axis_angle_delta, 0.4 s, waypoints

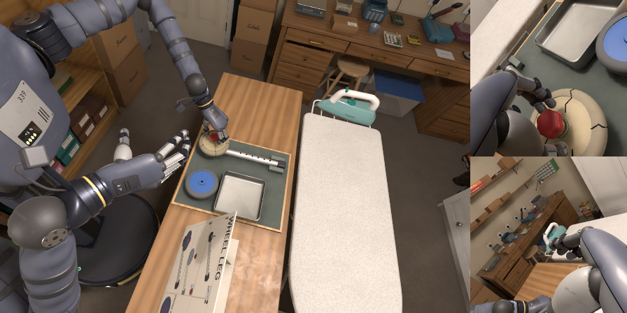R 439 -59 491, -2 96 -27, 100 4 7, 96, tips 15 -12 123, 21 106 124, 4 106 125, -13 107 122, -28 104 102. L 532 249 106, -1 0 -100, -86 51 1, 44, tips 15 -17 124, 24 -76 125, 6 -77 126, -10 -41 66, -22 -40 59. Camera 576 -346 888, 5 55 -83, 99 8 11

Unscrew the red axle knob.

right position: 0.1 0.0 0.0
left position: 0.3 0.1 0.3; rotation: -0.02 -0.12 -0.99 3.6; gripper: 4.4; thumb: 0.0 0.0 0.0; index: 0.0 0.1 0.0; middle: 0.0 0.0 0.0; ring: 0.0 0.0 0.0; little: 0.0 0.0 0.0
